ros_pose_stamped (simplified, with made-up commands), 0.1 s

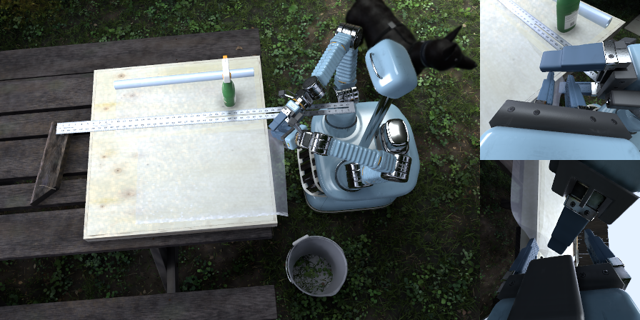R 430 109 865, 74 63 -22, 17 14 98, 94. L 421 116 870, 59 -56 -57, -76 -64 -15, 24. Camera 550 877 2429, 1 -39 -92, -100 8 -5
right_pose: {position: {x: 0.4301, y: 0.1087, z: 0.8651}, orientation: {x: 0.327, y: 0.709, z: 0.567, w: 0.263}}
right_gripper: {position: 0.0937}
left_pose: {position: {x: 0.4213, y: 0.1159, z: 0.8697}, orientation: {x: 0.789, y: -0.406, z: 0.444, w: 0.130}}
left_gripper: {position: 0.0243}

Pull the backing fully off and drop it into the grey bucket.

right_pose: {position: {x: 0.4301, y: 0.1087, z: 0.8650}, orientation: {x: 0.327, y: 0.708, z: 0.567, w: 0.264}}
right_gripper: {position: 0.0940}
left_pose: {position: {x: 0.4222, y: 0.1147, z: 0.8615}, orientation: {x: 0.789, y: -0.406, z: 0.444, w: 0.130}}
